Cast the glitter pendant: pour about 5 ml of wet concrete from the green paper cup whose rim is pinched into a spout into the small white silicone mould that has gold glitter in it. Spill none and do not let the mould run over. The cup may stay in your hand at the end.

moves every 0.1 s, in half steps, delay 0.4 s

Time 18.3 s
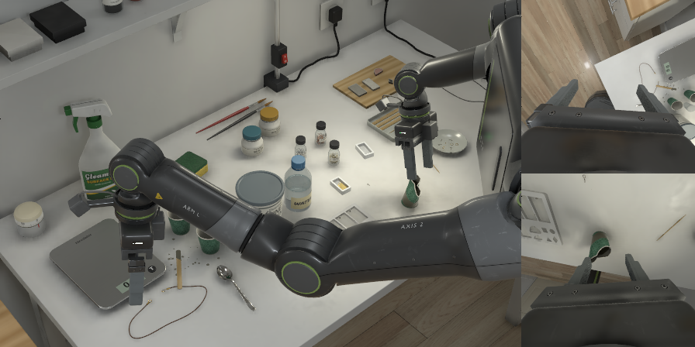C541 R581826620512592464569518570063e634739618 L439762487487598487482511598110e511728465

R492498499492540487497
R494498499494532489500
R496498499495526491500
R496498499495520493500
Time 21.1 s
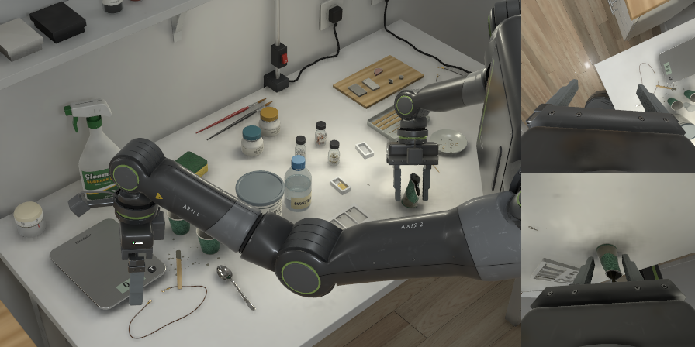C541 R576840612499584446600500499051e628751610 L439762487487598487482511598110e511728465

R502498498500500500497
R502498498
R502498498500500500497
hold
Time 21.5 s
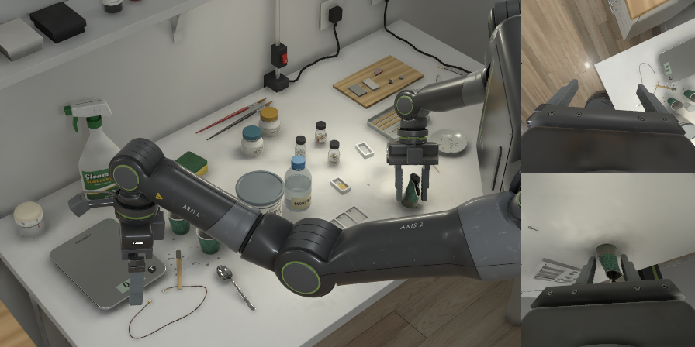C541 R576840612499584446600500499045e628751610 L439762487487598487482511598110e511728465

R500498498502500500497
hold
R502498498500500500497
hold
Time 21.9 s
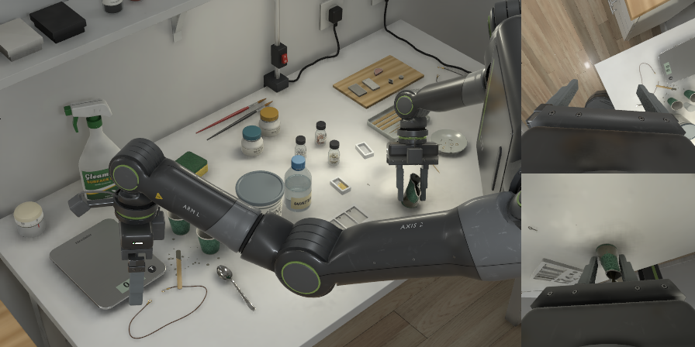C541 R576840612499584445600500499039e628751610 L439762487487598487482511598110e511728465

R502494498500500500497
R500486498500500500497
R502476498500500500497
R502466498500500500497
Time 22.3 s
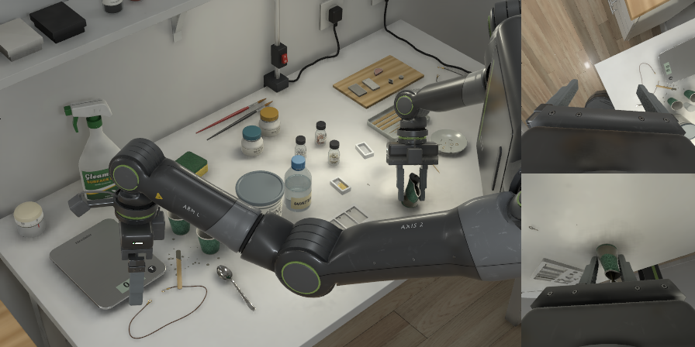C541 R576840612499584446600500499036e628751610 L439762487487598487482511598110e511728465

R502470498500500500497
R500484498500500500497
R500496498500500500497
R500498498500500500497
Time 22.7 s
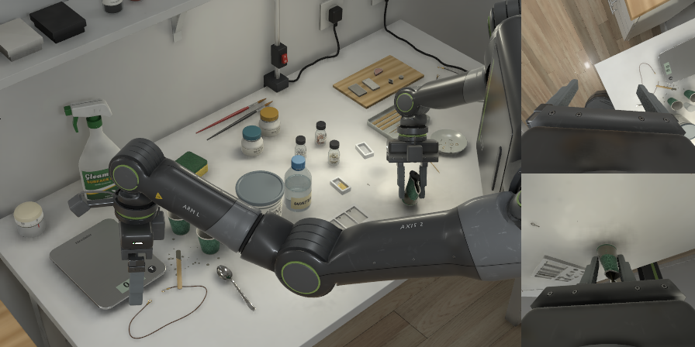C541 R576837612500584446600500499035e629749611 L439762487487598487482511598110e511728465

R500498498500500500497
R496498501502498502497
R485498508502494502497
R469496518504490501497
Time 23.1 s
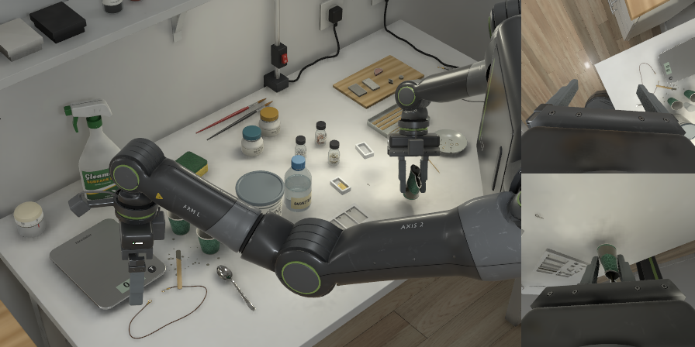C541 R576833612500584446600499499033e631747613 L439762487487598487482511598110e511728465

R452496525508486501497
R437498533514482502497
R425498540518476503497
R421498543520474505497
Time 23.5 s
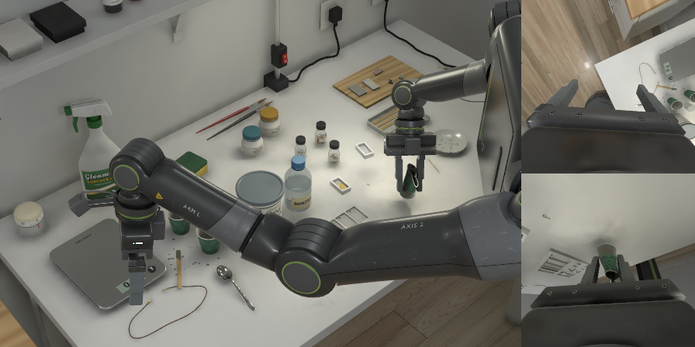C541 R574833613501584446600500502033e629747613 L439762487487598487482511598110e511728465

R421498543521474507500
R423500541523474509497
R424502537525474512500
R430504534525474512497
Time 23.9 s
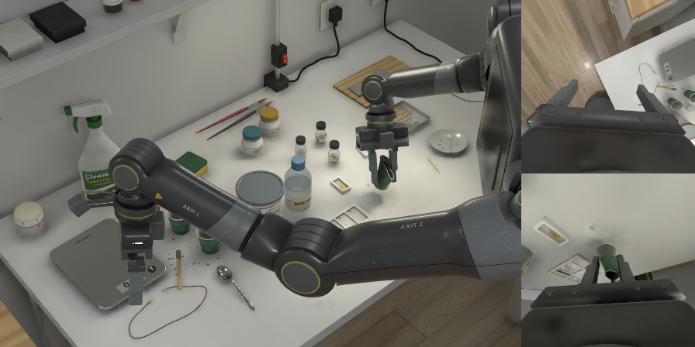C541 R559833622507590456598501517033e616751614 L439762487487598487482511598110e511728465

R437504529524476514500
R448504523522478513500
R461504515518482513497
R475502508515486510500
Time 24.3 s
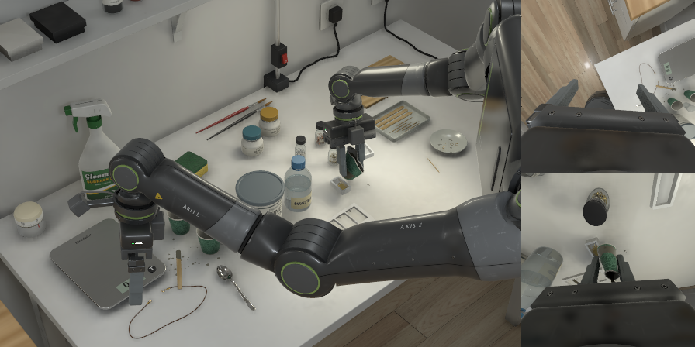C541 R541834631507596473593503537033e600754614 L439762487487598487482511598110e511728465

R485500504511490508500
R494500501
R500498500502498502500
hold
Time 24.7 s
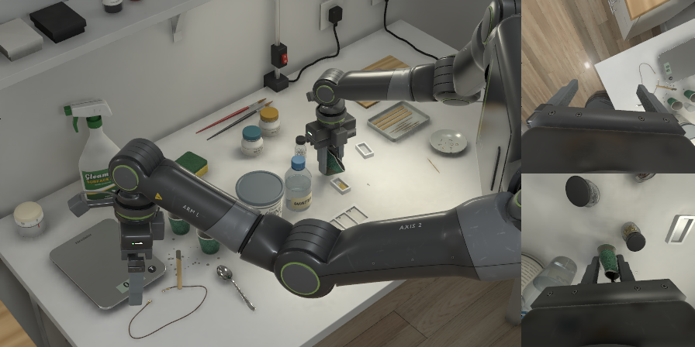C541 R531836636501599489586505552032e593756611 L439762487487598487482511598110e511728465

hold
hold
hold
hold
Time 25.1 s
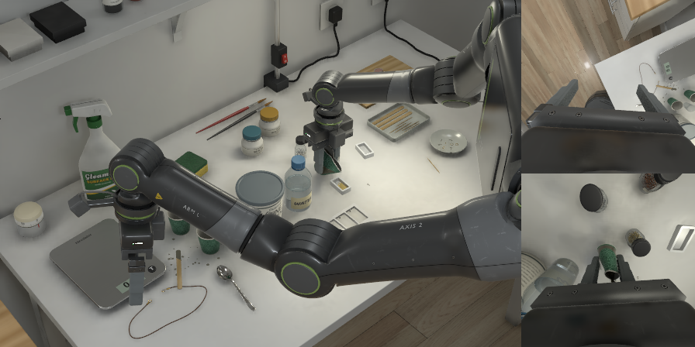C541 R529836636498600492583505555032e593756610 L439762487487598487482511598110e511728465

hold
hold
R502498498502500500500
R502498500511500506500
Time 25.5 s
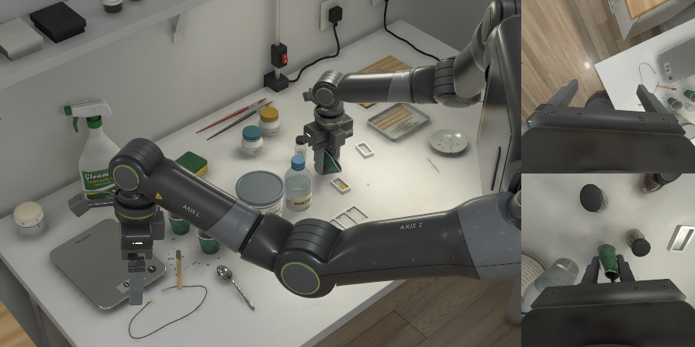C541 R529836636498600492583506555032e593756610 L439762487487598487482511598110e511728465

R502500500520500513500
R502498500526502518500
R502498500529502520500
R502498500529500520500
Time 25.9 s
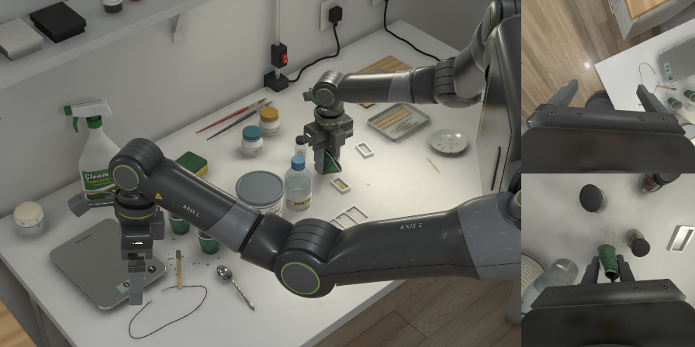C541 R529836637498600494583505555032e593756610 L439762487487598487482511598110e511728465

R500498498526500518500
R500498498518502513497
R500498498513502510500
hold
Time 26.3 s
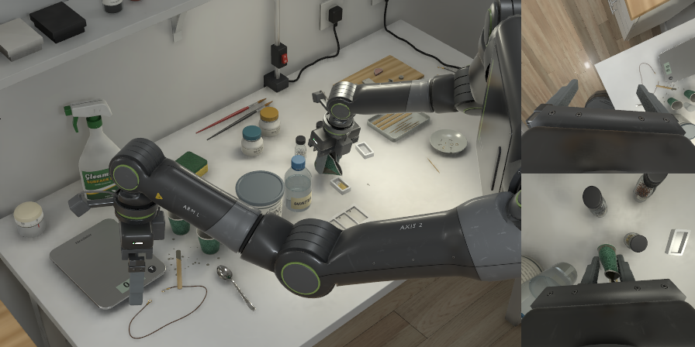C541 R529836637485598514583505555032e603759607 L439762487487598487482511598110e511728465

hold
hold
hold
hold
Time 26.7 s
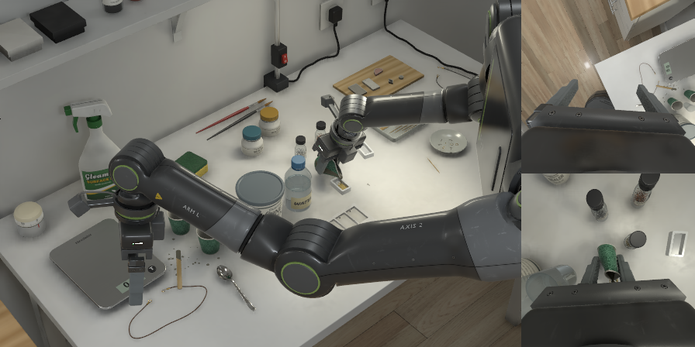C541 R529836637476593526583506555032e609762603 L439762487487598487482511598110e511728465

hold
hold
R502498498498500498500
R502498498489498492500
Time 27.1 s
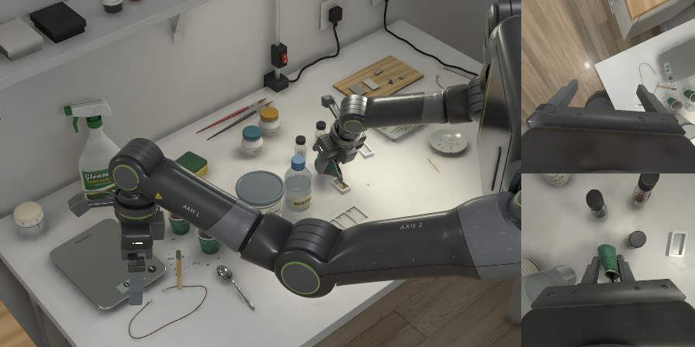C541 R529836637476593526583506555032e609762603 L439762487487598487482511598110e511728465

R502496498480498487500
R502496498476500482500
R501496496476500482500
R501496496485500490500
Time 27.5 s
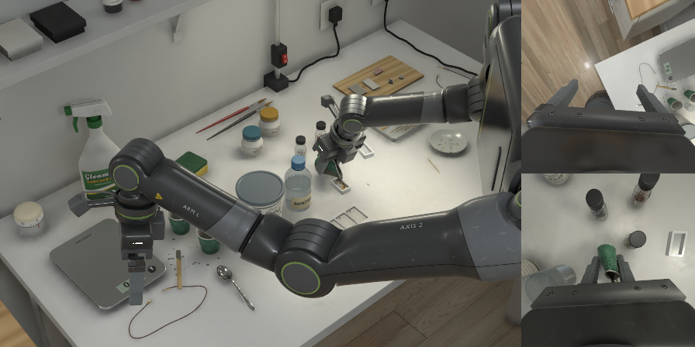C541 R529836637477594525583505555032e609762603 L439762487487598487482511598110e511728465

hold
hold
hold
hold
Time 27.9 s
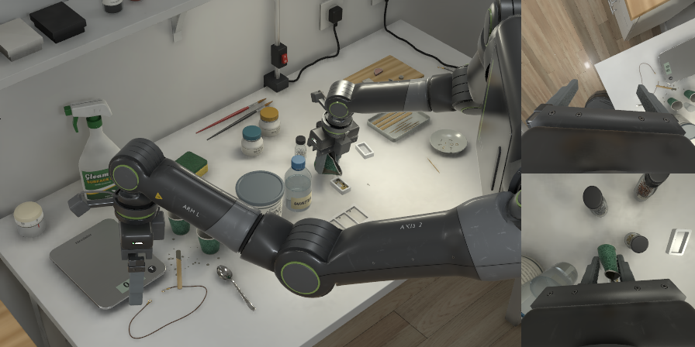C541 R529836637489599508583505555032e602759608 L439762487487598487482511598110e511728465

hold
hold
hold
R502496498
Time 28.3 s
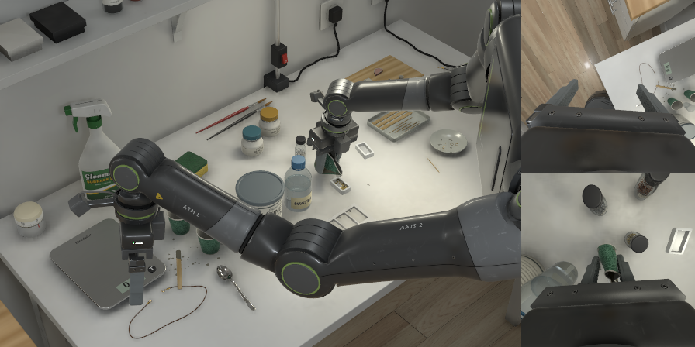C541 R529836637489599508583505555032e601758608 L439762487487598487482511598110e511728465

hold
hold
hold
hold
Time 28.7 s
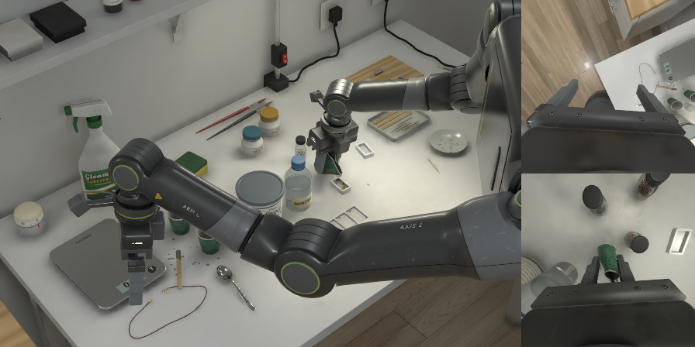C541 R529836637489599508583505555032e601758608 L439762487487598487482511598110e511728465

hold
hold
hold
hold
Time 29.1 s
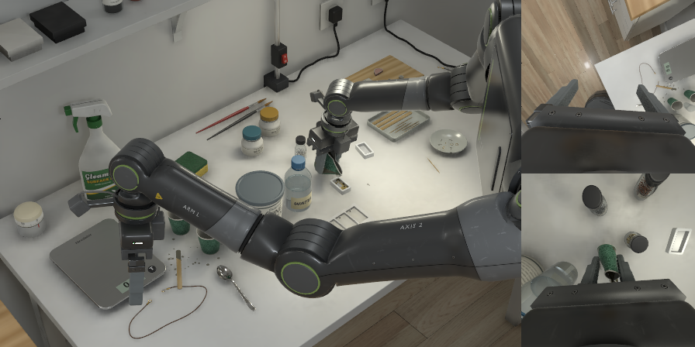C541 R529836637489599508583505555032e601758608 L439762487487598487482511598110e511728465

hold
R502494498496498497500
R503492496491498493500
R503488496485500490500
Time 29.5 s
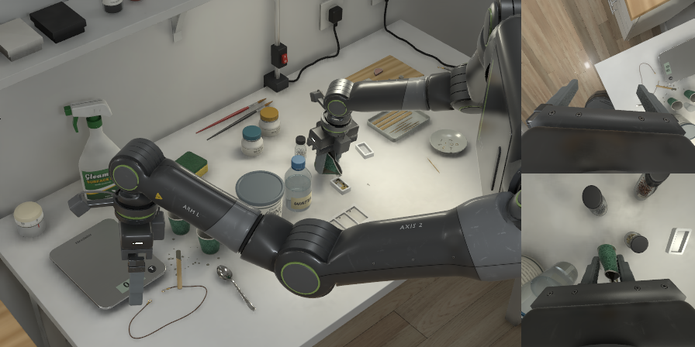C541 R529836637489599508583505555032e601758608 L439762487487598487482511598110e511728465

R503484496480500487500
R503480492474500482500
R508480487471498480500
R517480478471498480500
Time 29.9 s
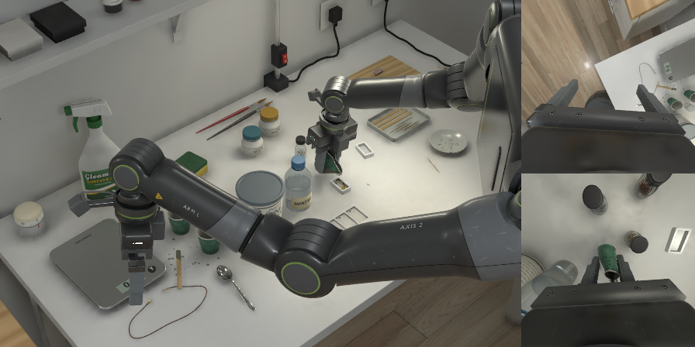C541 R529835637493600503583505555032e599758609 L439762487487598487482511598110e511728465

R527480466471500480500
R535480457471500480500
R537480455471498480500
R530484462474498482500
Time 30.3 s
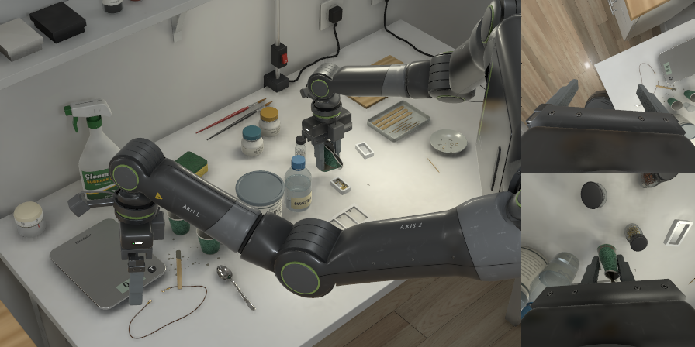C541 R530832635506598483583504555032e590754612 L439762487487598487482511598110e511728465

R520488471480500485500
R513490482485500490500
R508492489491500493500
hold
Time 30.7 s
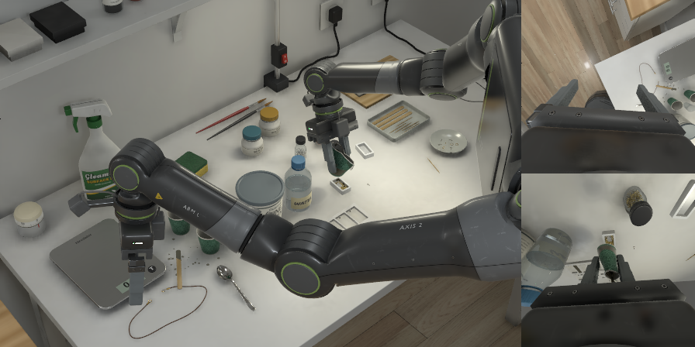C541 R537828626521590462584504555032e586753613 L439762487487598487482511598110e511728465

R504496499498500500500
hold
hold
hold
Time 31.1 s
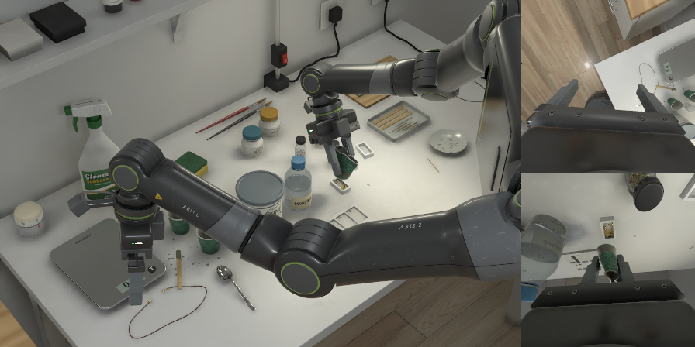C541 R539827623527584453584503554032e582753612 L439762487487598487482511598110e511728465

hold
hold
hold
hold
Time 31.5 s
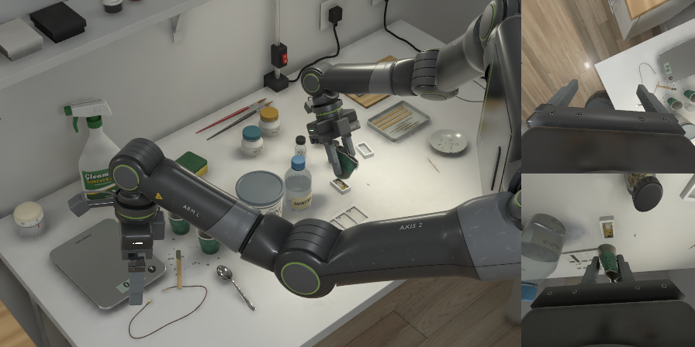C541 R539827623527584453584504555032e582753612 L439762487487598487482511598110e511728465

R503498496
hold
hold
hold
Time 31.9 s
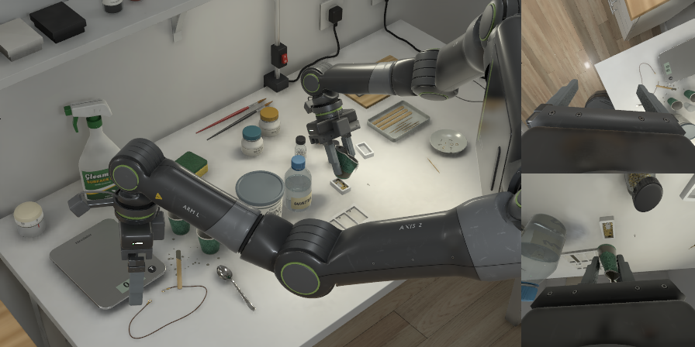C541 R539827623527584453584504554032e582753612 L439762487487598487482511598110e511728465

hold
hold
hold
hold
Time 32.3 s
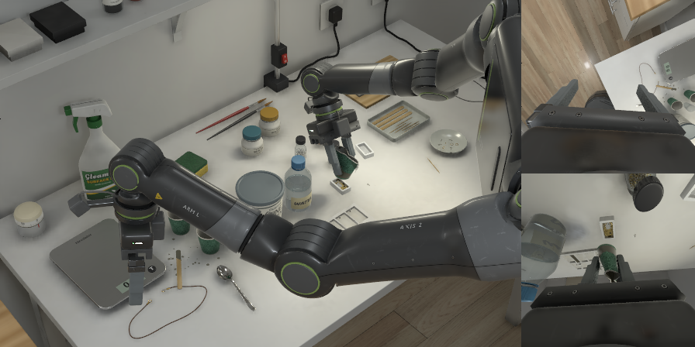C541 R539827623527584453584504554032e582753612 L439762487487598487482511598110e511728465

hold
hold
hold
hold
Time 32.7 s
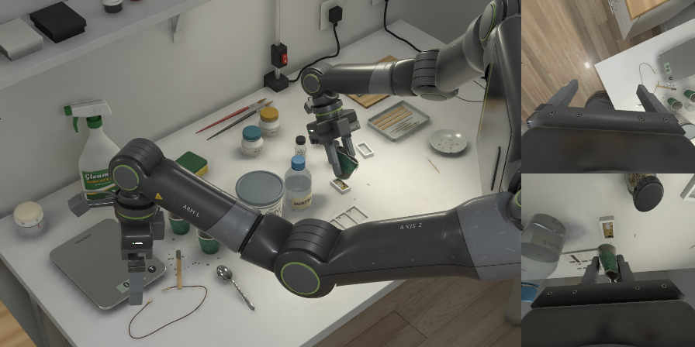C541 R539827623527584453584504554032e582753612 L439762487487598487482511598110e511728465

hold
R502496498500500500497
hold
hold
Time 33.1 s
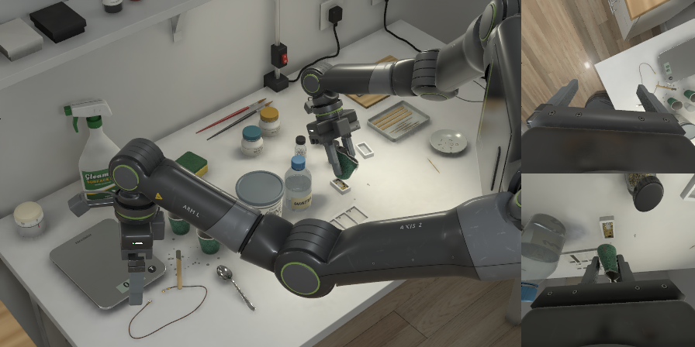C541 R539827623527584453584504554032e582753612 L439762487487598487482511598110e511728465

hold
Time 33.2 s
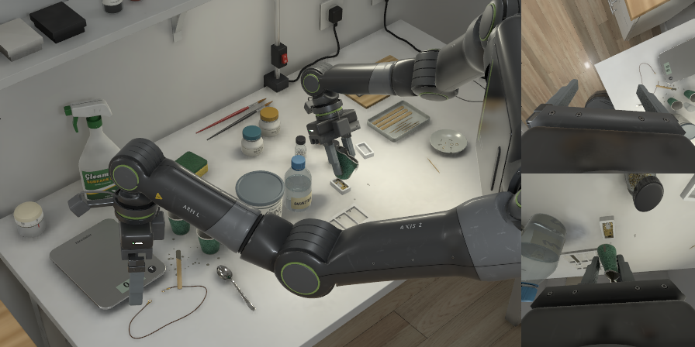C541 R539827623527584453584504554032e582753612 L439762487487598487482511598110e511728465

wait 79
R503498496502500500497
hold
hold
R500496498
hold
hold
hold
hold
hold
hold
hold
hold
hold
hold
hold
hold
hold
hold
hold
hold
hold
hold
hold
hold
hold
hold
hold
hold
hold
hold
hold
hold
hold
hold
hold
hold
hold
hold
hold
hold
hold
hold
hold
hold
hold
hold
hold
hold
hold
hold
hold
hold
hold
hold
hold
done
